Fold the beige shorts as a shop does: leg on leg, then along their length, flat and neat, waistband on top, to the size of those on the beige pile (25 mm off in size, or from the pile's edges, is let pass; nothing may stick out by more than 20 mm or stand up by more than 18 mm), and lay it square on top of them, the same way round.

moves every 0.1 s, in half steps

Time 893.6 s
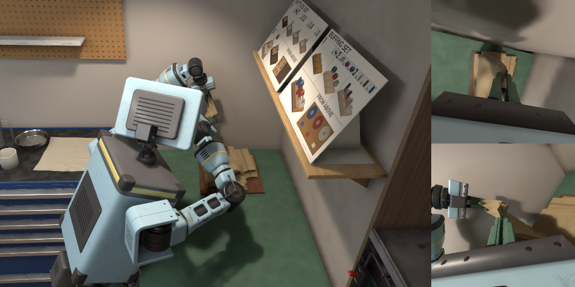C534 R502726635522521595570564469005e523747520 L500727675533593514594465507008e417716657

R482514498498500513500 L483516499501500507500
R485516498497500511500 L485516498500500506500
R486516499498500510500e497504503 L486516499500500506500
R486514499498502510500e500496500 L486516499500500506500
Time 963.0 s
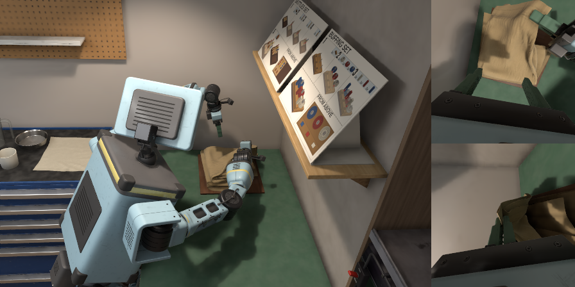C534 R554772646526528592511594468004e520757520 L513755652519598504516501401079e430724656

R501504499500500503500 L525512518502500496471
R501504499 L526512520503498494500
R500504500500500503500 L529516523503498494500
R500504500498502504500 L530518524503500494500
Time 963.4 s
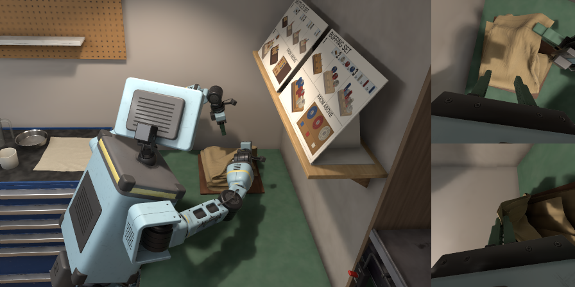C534 R554773646525529592509594468004e521758520 L519758656522597506517502401050e433725655

R501504499 L533520524505500493500
R499506499499500501500 L533522524505498493500
R500508497498500504500 L533524524505498493500
R501506499498502504500 L533524524505500493500
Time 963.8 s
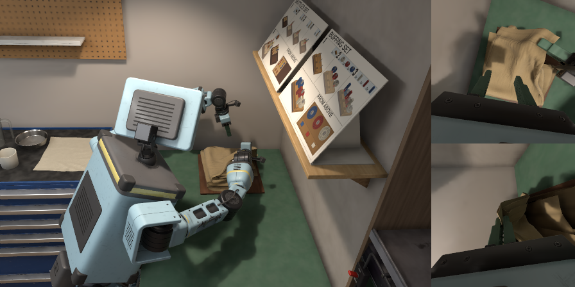C534 R554774645525531592507594466004e521758520 L526763662527596509518504402050e437728653

R501506499498502504500 L531528523505500493500
R499506499 L530530521505498493500
R499506499500500503500 L529532520505498493500
R501506499498500504500 L527534518505500493500e510512496
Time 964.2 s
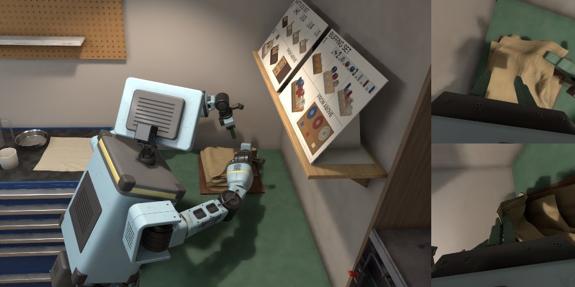C534 R554775645525532591504594465004e520758520 L533769667531594512519507402050e441731652

R501506499 L526536517505500493500e507510496
R499506499497502503500 L523536514505498493500
R499504499 L522536512505498493500
R499508499498502504500 L519540512503500494500
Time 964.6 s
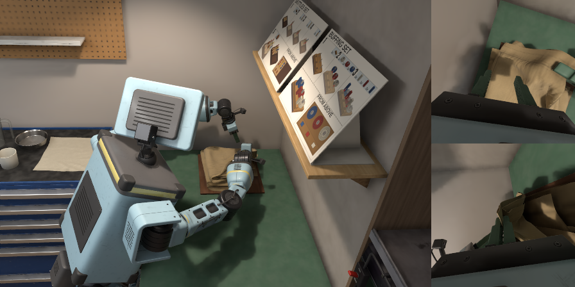C534 R554777645525535590502593464004e520758520 L538777670535592516520509402050e443734651

R501506499 L519538512503500494500
R501504499499500501500 L519536509503500494500
R501504499499500501500 L517534506503500494500
R500504500 L514532506503500494500
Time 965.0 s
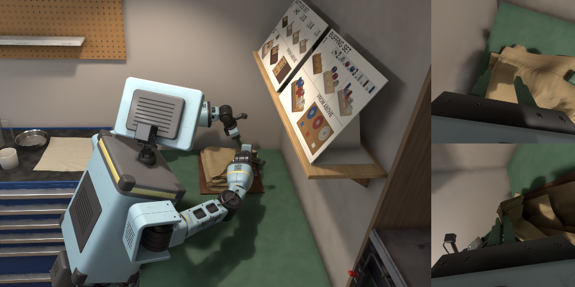C534 R555778644525536590500593463004e520758521 L542786672539590518521511403050e445739650

R499504499500500503500 L512530508503498494500
R499504499 L511528506503498494500
R501502499499500501500 L511524506
R500502500499502501500 L510520505503500497500
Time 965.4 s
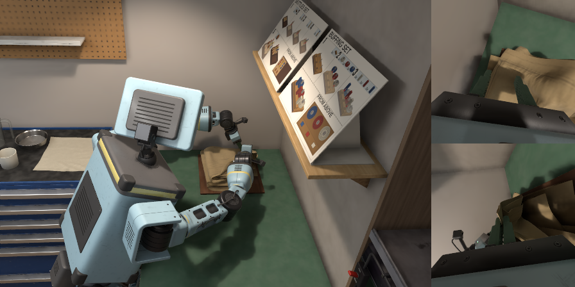C534 R554779644525537590499593462004e520759520 L544792674542589520522512403050e446742650

L504512502
L500504500
hold
hold
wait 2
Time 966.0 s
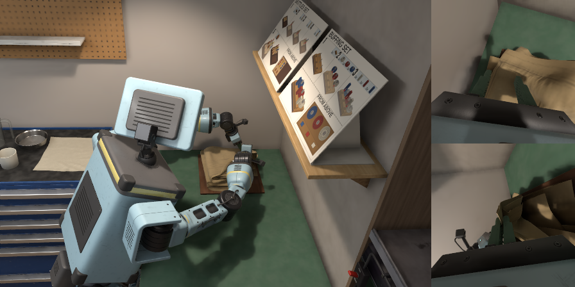C534 R554779644525537589498592462004e520759521 L545793674542588521522513403050e446743650

L500506503500500500506
L500512503
L501516504
L500516506
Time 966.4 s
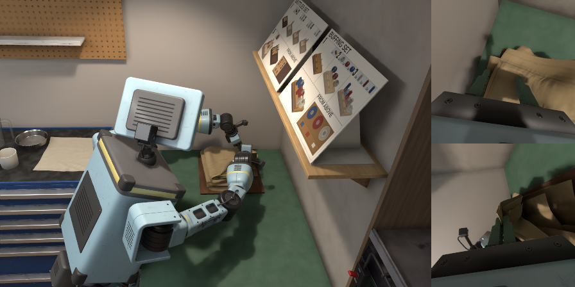C534 R554779644525537589498592462004e520759521 L545796675542588521522513403056e446744649

L498514504
L499510501
L500508500
L500508500
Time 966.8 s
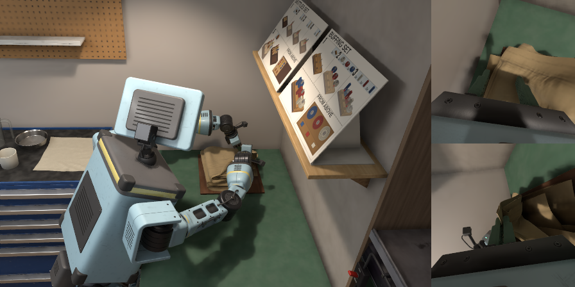C534 R554779644525537589498592462004e520759521 L545798675542588521522513403056e446745649

hold
hold
hold
L502502496500500500492
L502502493500500500482
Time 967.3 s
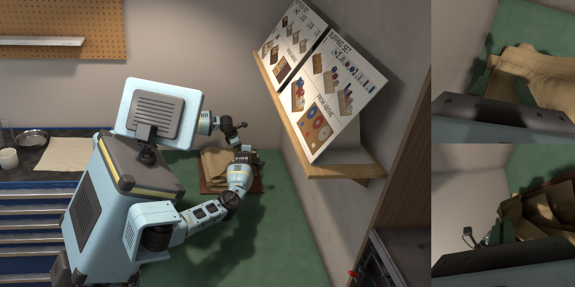C534 R554779644525537589498592462004e520759521 L545799674542588521522513403044e446746649

L502502493
L502502496500500500490
L503502494
L503502494500500500490
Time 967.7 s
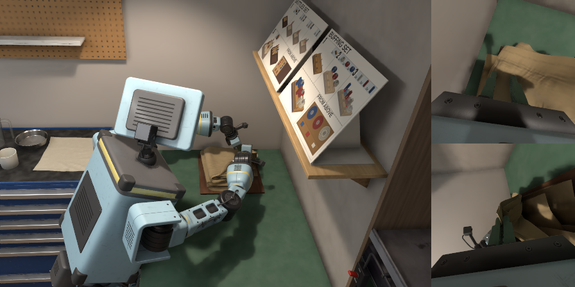C534 R554779644525537589498592462004e520759521 L545799673543588521522513403021e446746649

L502500493e500492500
L502500493500500500491
L503500494500500500491
L502502496500500500503
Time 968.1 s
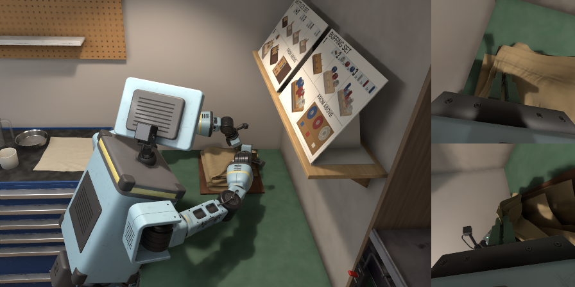C534 R554779644525537589498592462004e520759521 L546799672543588521522513403008e447745649

L500502497
hold
hold
L500500500500500500494
L500500500500500500494
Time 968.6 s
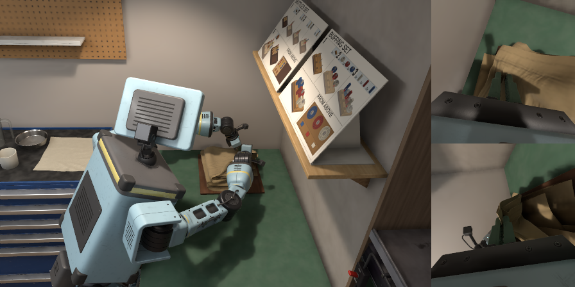C534 R554779644525537589498592462004e520759521 L546799672543588521522513403004e447745649

hold
hold
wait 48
R500496497 L500486500
R500492497499498499500 L499472501
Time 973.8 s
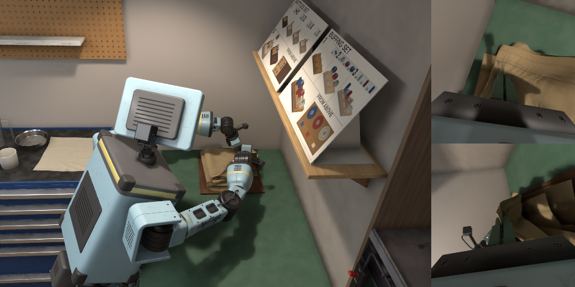C534 R554778644525537589498592462004e520759520 L546798672543588521522513403002e447744649

R499488499500498497500 L499462501
R497486497 L496460501
R494482497502498496500 L496456501
R493478495500498494500 L496454501
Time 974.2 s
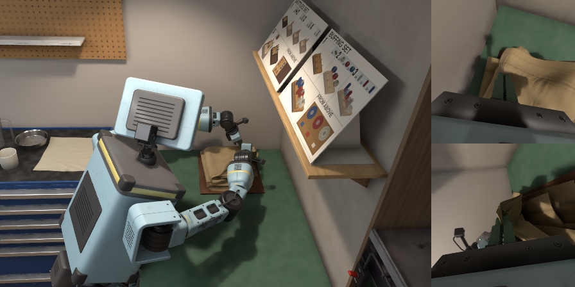C534 R554775644525536590501593462004e521758519 L545789672543588521522513403002e446741650

R492476497499498493500 L493450501
R490474495499496493500e512484492 L490446501
R486468494499496490500e515480487 L486444499
R480462493498494489500 L480444496
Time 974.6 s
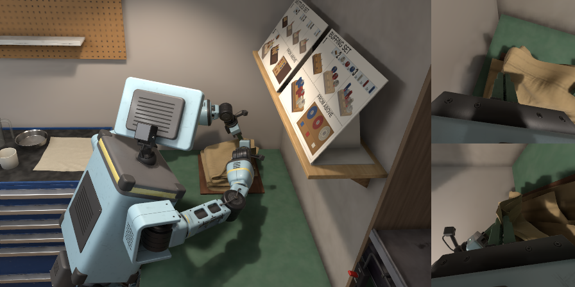C534 R552769642525536590507592461004e524755517 L543778672543588521522512403002e444736651

R475458493498492486500 L472444496
R472456493497492484500 L469444498e473470511
R479472495 L480464499
R493490498500498497500 L493488498
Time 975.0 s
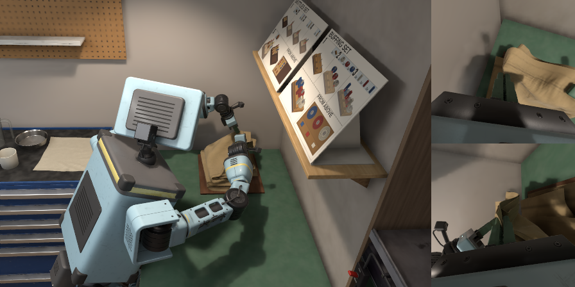C534 R546761641524535590518590460004e526751515 L538767671543588521522512403002e439731653

hold
hold
hold
hold
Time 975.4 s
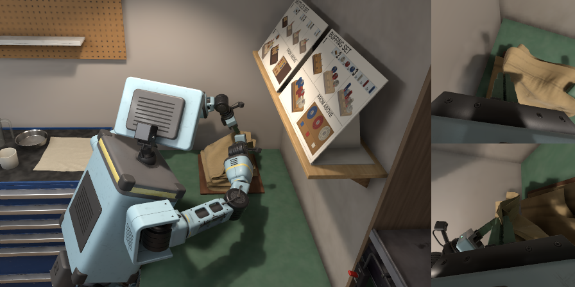C534 R546761641524535591518590460004e526751515 L538767671543588521522512403002e439731653

hold
hold
hold
R482480495499496490500 L482478498
R464458490498492483500 L462456497
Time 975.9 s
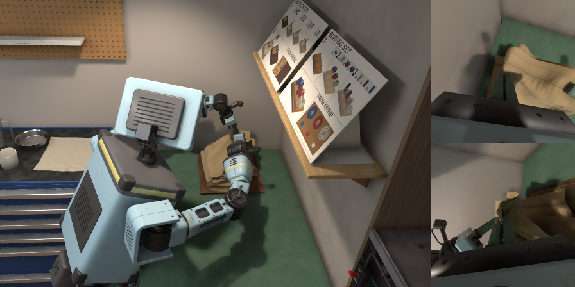C534 R544759641524534591523589460004e527751514 L535764671543588521522512403002e438730653

R454450488498492480500 L452448495
R450454489498490480500 L451454493
R447456489498490480500 L451460493
R444458486499490482500e509474492 L449462495500500500500
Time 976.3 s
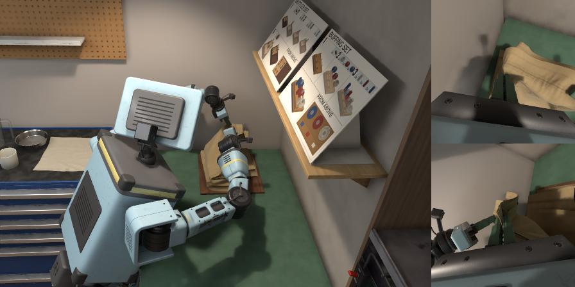C534 R533748638523532592538584461004e529747512 L525754670543588521522512403002e428727657

R438460486499490482500e507476493 L447468492
R437468487499492482500e503482497 L445470493500500497500e448490512
R438476489501492483500e501486499 L445478493
R440482490501492483500 L447482492
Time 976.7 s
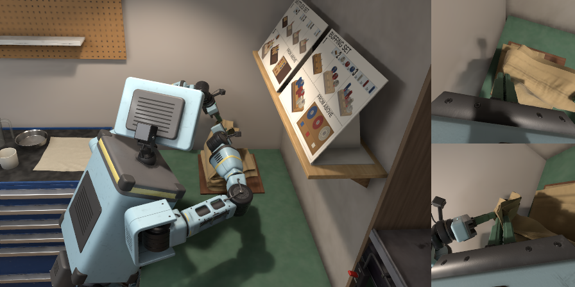C534 R519742635521529593551578464004e530742511 L513749668544587521522512403002e417726659

R443490487499494484500 L449490492500500500500
R443490487501494486500 L451488493500500497500
R444492489501494489500 L451490493
R445492490501494489500e495490507 L452492492
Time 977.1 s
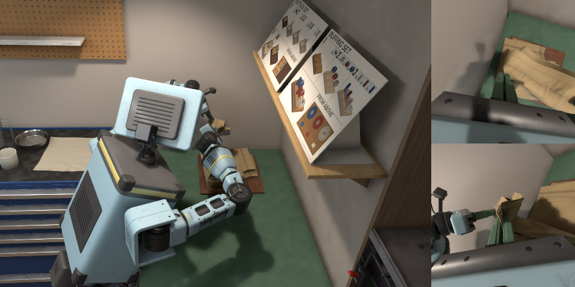C534 R507740633520527594560572467004e529742512 L502746666546586521522512403002e407727661

R449494492501496489500e494486508 L456494494500500500500
R452496492501496489500 L459496494
R455498492499498490500 L461496495500500497500
R458498492500498492500 L463498495
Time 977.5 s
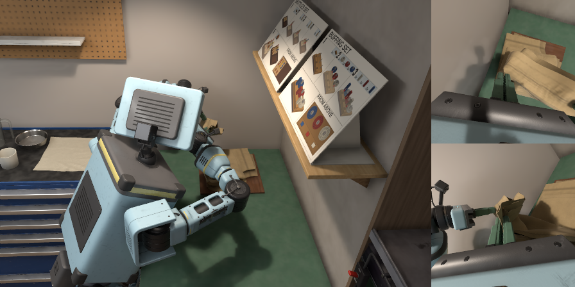C534 R497739631520525595567567468004e527740515 L493745665547586522522512403002e398728661

R461498492500498492500 L466498496
R468500494500498494500 L473500494
R482500498500498497500 L485500498
L494500500
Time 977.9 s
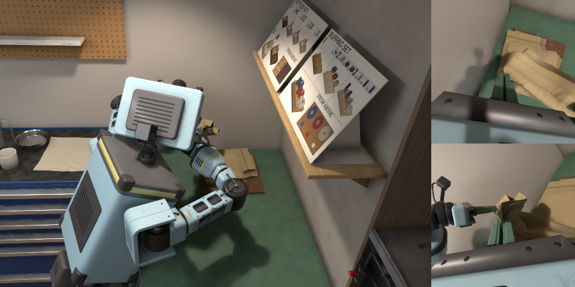C534 R491739630520524595569565469004e526740517 L488745664547586521522512403002e393730660

hold
hold
hold
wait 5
R506506500500500503500e501498499 L506506500
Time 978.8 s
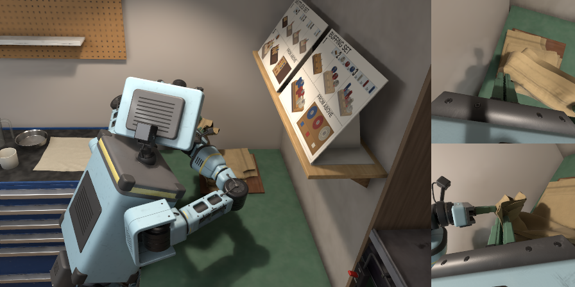C534 R491739630519524595569565469004e526740517 L488745664547586521522512403002e393730660

R515514502498502504500e503504497 L513512502500500497500
R522518504500502506500e506510492 L517518504
R522518504501502507500 L517518504
R525520504500502508500 L520520504500500497500
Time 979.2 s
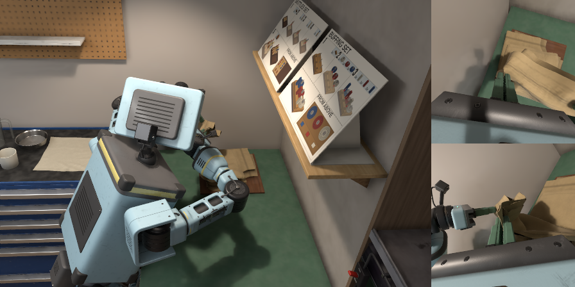C534 R495742631520525595566568468004e527742515 L491749665548585521522512403002e395730661

R528524504498504510500 L520522504
R529524506498504510500 L522524504
R529528506500504508500 L525524504500500497500
R532528506500504508500 L527528506
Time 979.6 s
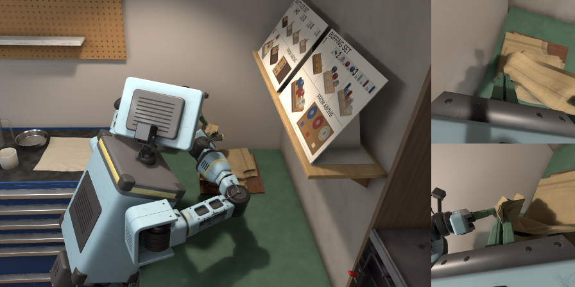C534 R502748632520528594560572466004e528747514 L496754666549584522523512403002e397732661

R535530506499504511500 L527528506500500497500
R536530507499504511500e505516490 L527530506e514500501
R538534506499506511500e503512494 L529530506501500499500
R538534506499506511500e502518493 L531530504
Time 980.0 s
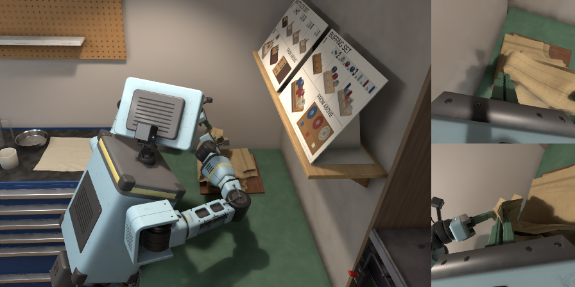C534 R510755633521530593553577463004e528751512 L502760667550584522523512403002e401732661

R538534509499506511500 L531534504501500499500
R539534510499506511500 L531532507
R539536508499506511500 L531532507501498499500
R541536506498506513500 L532532506
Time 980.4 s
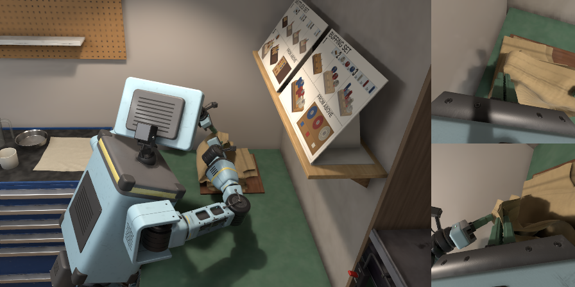C534 R518762635523532592544581461004e528756511 L509768669551583523524512404002e406734661

R542534508498508513500 L532534506501500499500
R541532509498508513500e497508503 L534532504501500499500
R539532510498508515500e496504504 L534532507
R541528509496510517500 L535530506
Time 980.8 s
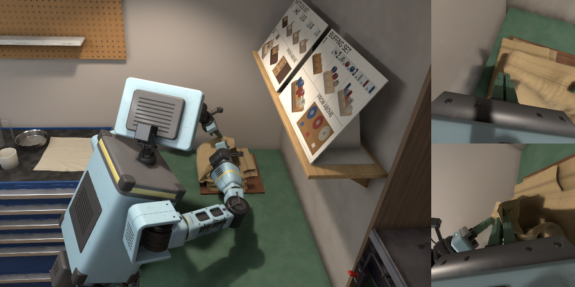C534 R527770637524536590533584458004e527758512 L516775670551583524524513404002e413736661

R541528509495510518500 L535528506501500501500
R539528508495510518500 L532530506
R539528508494510517500 L531528504501498501500
R536526507494510517500 L528528504501498501500
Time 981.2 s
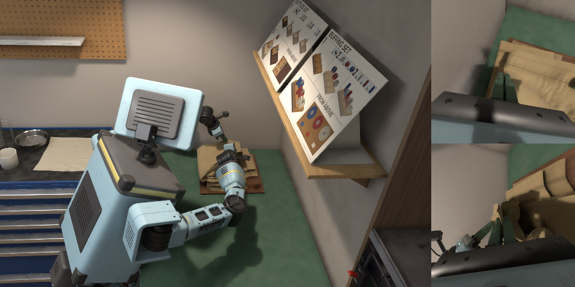C534 R536776639525543587519586452004e525758514 L524782671550583525525514404002e420738660

R535524506494510517500 L528524504
R532522506495512515500 L527522506501500501500
R529522506495512515500 L525522504503500503500
R527522506496510514500 L521520502
